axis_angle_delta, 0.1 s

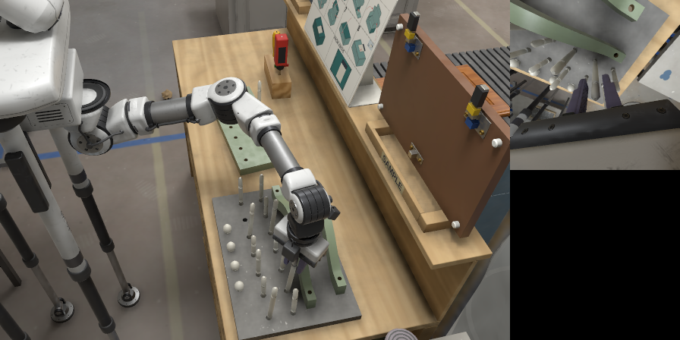R 661 -407 157, -6 7 -100, 62 -78 -9, 25. Camera 448 -966 1079, 15 68 -72, 98 -21 0

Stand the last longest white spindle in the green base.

position: 0.0 0.0 0.0; gripper: 0.2
